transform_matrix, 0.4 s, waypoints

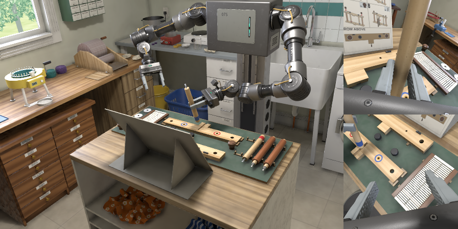R 498 -276 203, 38 55 -74, 83 -56 0, 80. L 522 -33 155, 73 -64 -25, -64 -77 9, 23. Base. Camera 1664 754 826, -69 -56 -46, -59 80 -8
right matrix: 0.420 0.826 0.377 0.498 0.615 -0.564 0.551 -0.276 0.667 0.000 -0.745 0.203; gripper: 0.080
left matrix: 0.250 -0.637 0.729 0.522 -0.095 -0.766 -0.636 -0.033 0.964 0.090 -0.252 0.155; gripper: 0.023
base: 0.000 0.000 0.000

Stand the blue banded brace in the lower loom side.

right matrix: 0.420 0.826 0.377 0.498 0.615 -0.564 0.551 -0.276 0.668 0.000 -0.744 0.203
left matrix: 0.012 -0.725 0.689 0.515 -0.009 -0.689 -0.725 -0.093 1.000 0.002 -0.015 0.153; gripper: 0.000
